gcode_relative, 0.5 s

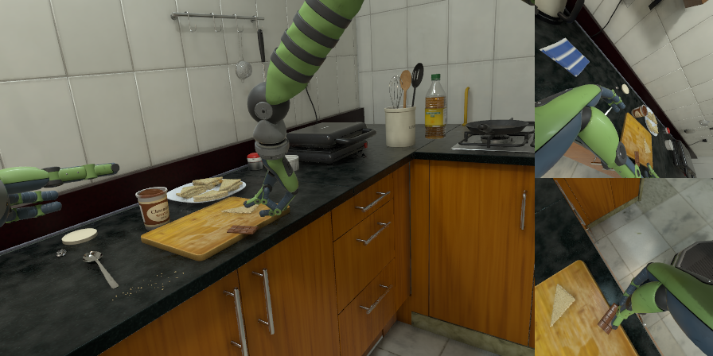R 743 -289 75, 68 12 -72, -59 -49 -64, 10, tips 17 23 147, 15 61 144, 6 35 81. L 714 83 234, 21 -96 -19, -90 -26 35, 118, tips 15 27 141, 23 -110 144, 6 -110 144. Camera 182 297 354, 64 -72 -26, -76 -64 -10

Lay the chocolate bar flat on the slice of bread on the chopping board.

T1 G91 G1 X5.7 Y1.0 Z-35.6 A10.5 B6.4 C-11.4 S5.7
T1 M100 (thumb) 1.0 -0.9 -1.1
T1 M100 (middle) -1.7 0.3 1.7
T2 G91 G1 X0.0 Y-0.3 Z0.0
